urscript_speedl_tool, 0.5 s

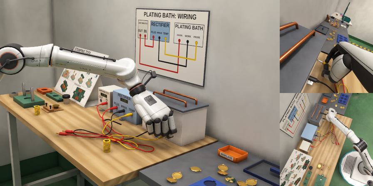R 103 487 1154, 21 96 17, 59 1 -81, 0, tips 25 52 154, 27 78 157, 10 65 88, -14 62 78, -32 60 71. Base. Camera 1323, 1 26 97, 100 -2 0

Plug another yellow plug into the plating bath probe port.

speedl(in_tool([0.011, -0.001, 0.004, 0.00, 0.00, 0.00]), a=5)
rq_move(254)
set_thumb([0.003, 0.020, -0.013])
set_index([0.005, -0.019, -0.015])
set_middle([0.000, 0.000, 0.000])
set_ring([0.000, 0.000, 0.000])
set_little([0.000, 0.000, 0.000])
set_base([0.000, 0.000, 0.000])
